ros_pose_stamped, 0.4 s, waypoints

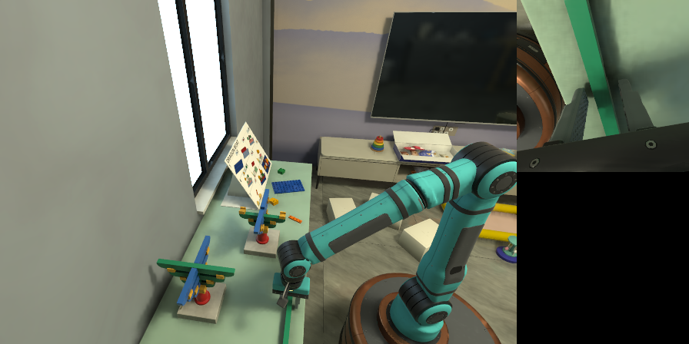R 536 234 762, 0 0 -100, 99 11 0, 36. Camera 467 758 1639, 25 -79 -56, -95 -30 -2
pose: {position: {x: 0.5362, y: 0.2340, z: 0.7616}, orientation: {x: -0.666, y: -0.746, z: -0.001, w: 0.000}}
gripper: {position: 0.0361}

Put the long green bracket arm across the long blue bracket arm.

pose: {position: {x: 0.5360, y: 0.2342, z: 0.7612}, orientation: {x: -0.666, y: -0.746, z: -0.002, w: 0.000}}
gripper: {position: 0.0081}
